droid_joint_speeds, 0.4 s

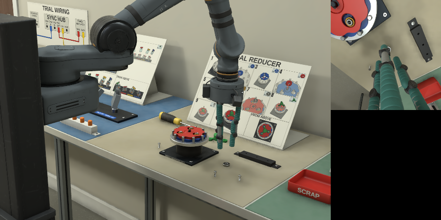R joints 35 -9 48 114 -5 21 -131, 497 -239 77, 0 0 -100, 99 17 0, 34. Torso joints 891. Base. Camera -650 -1079 655, 69 65 -32, 69 -72 1

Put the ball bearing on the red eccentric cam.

[0.04, 0.02, 0.19, -0.13, 0.02, -0.07, -0.07, 0.73, 0.000, 0.000, 0.000, 0.000]
